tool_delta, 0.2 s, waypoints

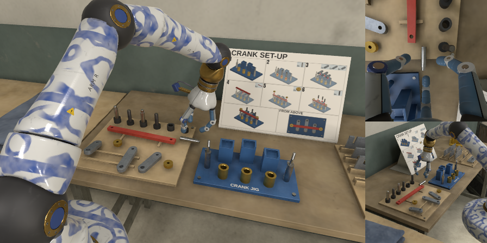R 36 469 702, -24 97 8, 70 12 71, 55, tips 0 -43 147, 28 16 147, -28 16 147. Base. Camera 537, 0 54 84, 100 0 0

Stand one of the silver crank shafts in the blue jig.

R501500498503505510486t500512500i494497500m504498500 B500500500
